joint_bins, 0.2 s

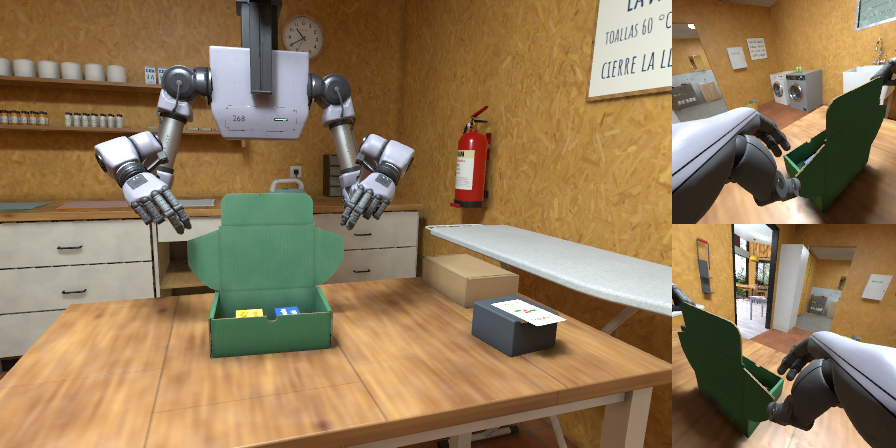R joints 0 16 127 46 -75 9, 464 -184 224, 5 52 -85, 95 25 21, 40, tips 15 20 124, 23 74 125, 5 75 125, -11 40 66, -27 37 60. L joints 3 13 124 47 -79 5, 474 173 225, 1 -51 -86, -92 32 -20, 40, tips 15 -20 124, 23 -74 125, 5 -74 125, -11 -40 66, -27 -38 59. Torso joints 539. Base. Camera 1350 -54 380, -96 22 -17, 22 98 2

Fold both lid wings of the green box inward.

127 115 121 122 128 116 87 128 133 128 128 123 128 128 125 128 128 128 128 128 128 128 125 116 123 120 129 118 85 128 124 128 128 132 128 128 132 128 128 128 128 128 128 128 128 128 128 128
